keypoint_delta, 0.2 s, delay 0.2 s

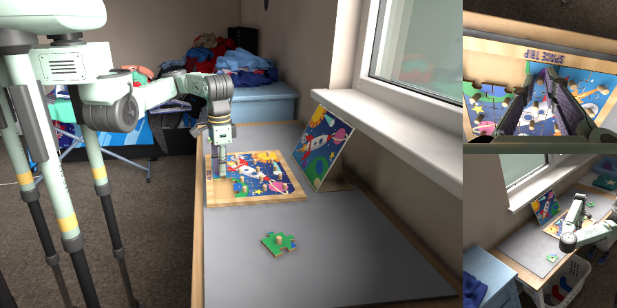R -42 410 820, 0 100 0, -25 0 97, 18. Base. Camera 452, -1 41 91, 100 3 0

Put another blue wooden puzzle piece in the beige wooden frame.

R500496500502499493498499507 B500500500
